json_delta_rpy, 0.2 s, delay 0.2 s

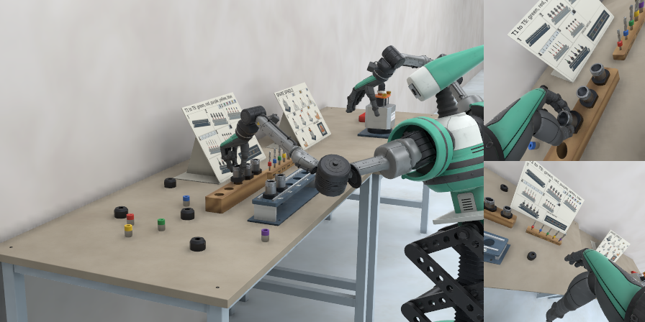R 431 32 1055, 0 0 -100, 100 0 0, 96, tips 15 -12 123, 21 106 124, 4 106 125, -13 107 122, -28 104 102. L 605 480 898, -1 0 -100, -99 15 1, 24, tips 15 -27 124, 23 -66 125, 6 -66 126, -10 -40 62, -21 -40 56. Base. Camera -954 2040 1473, 68 -69 -24, -71 -70 0

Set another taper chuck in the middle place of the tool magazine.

{"left": {"position": {"x": -29.6, "y": -11.3, "z": 22.1}, "grip": 0.09, "ring": {"ring_x": 0.1, "ring_y": -0.9, "ring_z": -1.4}, "little": {"little_x": -0.2, "little_y": -1.1, "little_z": -1.9}}}
